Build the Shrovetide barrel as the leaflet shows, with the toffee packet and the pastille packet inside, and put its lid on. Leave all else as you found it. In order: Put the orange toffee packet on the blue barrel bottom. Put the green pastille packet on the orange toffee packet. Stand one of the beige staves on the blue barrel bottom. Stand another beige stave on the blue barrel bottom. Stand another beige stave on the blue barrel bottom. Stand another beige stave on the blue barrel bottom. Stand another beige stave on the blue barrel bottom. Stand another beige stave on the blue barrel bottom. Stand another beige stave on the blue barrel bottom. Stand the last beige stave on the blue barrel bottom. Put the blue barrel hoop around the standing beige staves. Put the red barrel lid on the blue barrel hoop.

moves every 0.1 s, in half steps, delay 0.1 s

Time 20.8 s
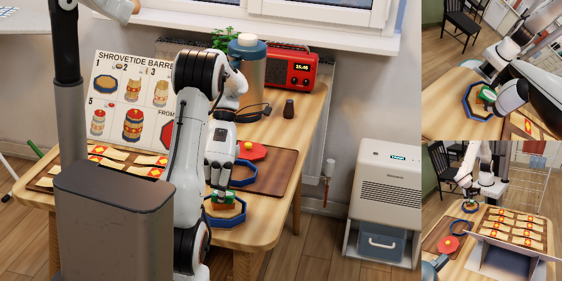C528 R519733622501600499477500403022t521536677i522595678m510563590r486560580l469560572e499625565

Rt500497500i500503500
Rt500492500i500509500m500499506r500499502l501497503
Rt500491500i500510500m500498510r500497509l500498504
Rm499498511l501497508
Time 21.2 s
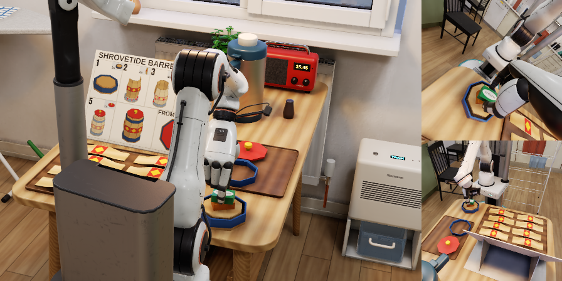C528 R519733622501600499477500403030t521530677i522601678m510563593r486559581l469558574e499625565

Rm499500509r500499504l501499505
Rr500500503
Rm500501504r500500503l500500502
Rm500500502r500500506l500500502
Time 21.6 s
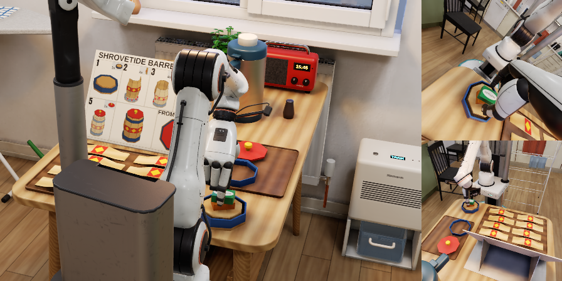C528 R519733622501600499477500403037t521526677i522607678m509562604r486557589l469556580e499625565

Rr500500503l500500502
R499484497r500500503l501500502
R498460499500496500500r500500501l501500502
R488448500499482502500
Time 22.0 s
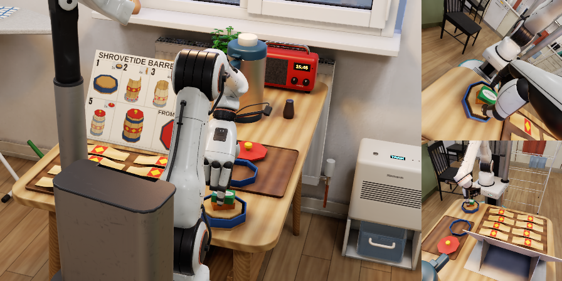C528 R519731622501600499477500403038t521525677i522607678m509562605r486557593l469556583e498624563

R474452501499462502500l500499502
R463466503497448501500
R458474503495442501500
R460484504490440501500l501500500
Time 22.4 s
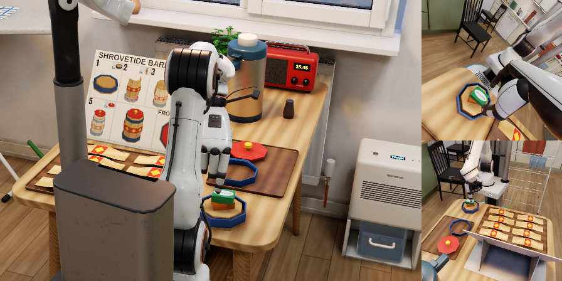C528 R513721623500600499507499400038t521525677i522607678m509562605r486557594l469555585e493622559

R459492506488440500500
R459498506487442502500
R461502507487444502500
R461504507486444501500
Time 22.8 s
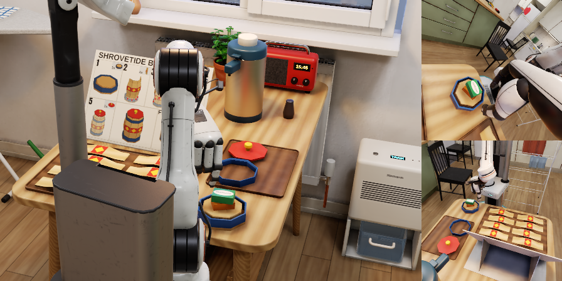C528 R504720624501599490550491414038t521525677i522607678m509562605r486557594l470555585e487622560

R460506508485444502500
R462506510483444501500
R462506510483444501500
R460508508481446500500
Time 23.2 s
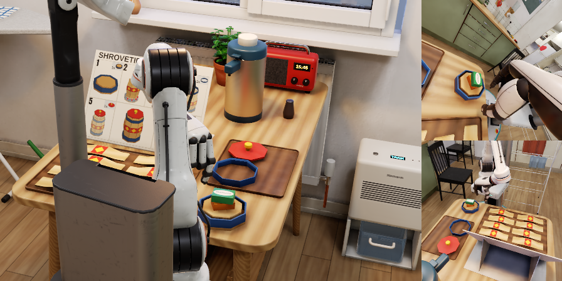C528 R496721626507597478581482445038t521525677i522607678m509562605r486557594l470555585e481623561

R460508508482446499500
R459510510482446499500
R459510510481446500500
R458512512479446499500
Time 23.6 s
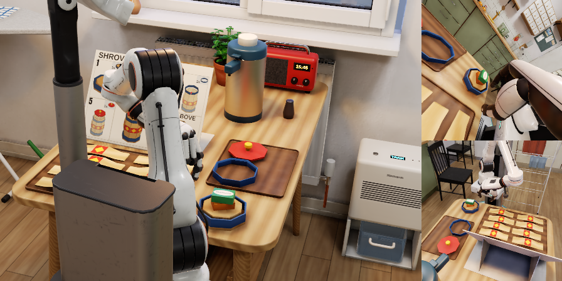C528 R487723628519593469596476486038t521525677i522607678m509562605r486557594l470555585e475624561

R458512512478446498500
R456512511476446497500
R456512511478448498500
R454512510478448498500
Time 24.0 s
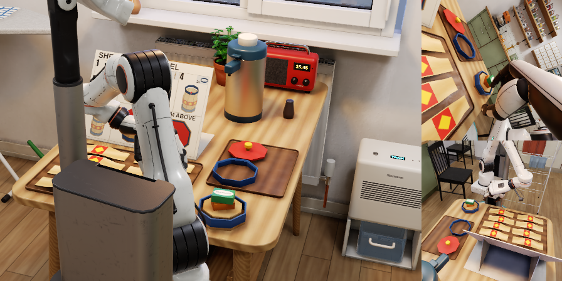C528 R478726630535586463592475530038t521525677i522607678m509562605r486557594l470555585e469625561

R454512510476448497500
R454512510475446494500
R453512512477448495500
R453512509477448495500
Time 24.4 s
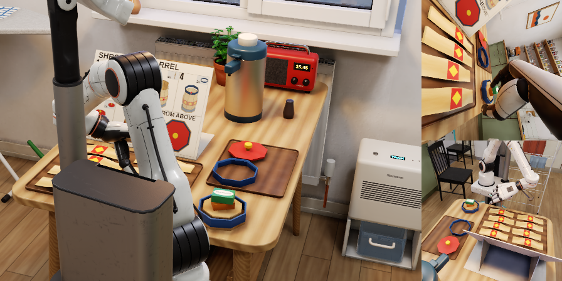C528 R469728633554576465571481568038t521525677i522607678m509562605r486557594l470555585e464626559

R453514509475448494500
R454516507475452494500
R456520506478456494500
R469530505484466495500
